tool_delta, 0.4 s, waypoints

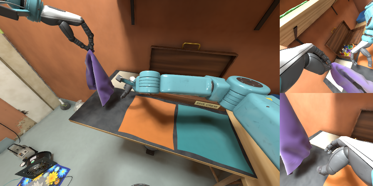R -81 328 363, -59 80 9, 15 -1 99, 56, tips 15 11 124, 21 82 126, 4 82 125. L -202 118 390, 22 96 18, -73 28 -62, 0, tips 16 -42 122, 21 -55 125, 5 -53 123. Base. Head -3 43. Camera 426, 0 68 73, 100 0 0

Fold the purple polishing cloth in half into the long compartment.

R506501490500500500501t500500500i500500500m500500500 L502497483502508528501t500494497i499507497m500500500 B500500500 E500499
